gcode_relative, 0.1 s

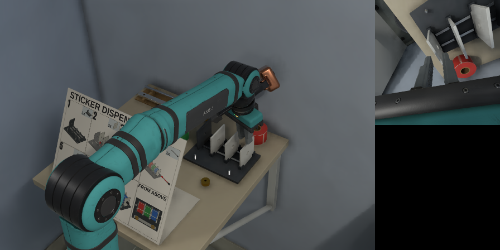R 657 -157 939, 12 -5 -99, 48 88 1, 19. Base. Camera -402 -466 1946, 69 32 -65, 38 -92 -5

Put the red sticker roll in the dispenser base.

G91 G1 X-4.7 Y2.4 Z3.8 A0.3 B0.1 C-6.9 S58.6
